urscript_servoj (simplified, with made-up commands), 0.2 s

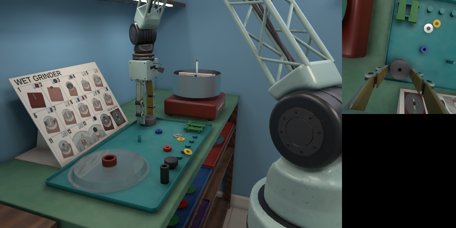R joints 36 36 106 0 38 -38, 632 -434 42, -1 0 -100, -4 100 0, 84. Torso joints 22. Base. Camera 114 549 408, 36 -88 -31, -93 -38 0
servoj([0.6244, 0.6358, 1.8524, -0.0006, 0.6597, -0.6650])
rq_move(133)
set_torso([0.022])
set_base([0.000, 0.000, 0.0000])

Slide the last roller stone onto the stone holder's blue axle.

servoj([0.6242, 0.6364, 1.8561, -0.0009, 0.6514, -0.6645])
set_base([0.000, 0.000, -0.0001])
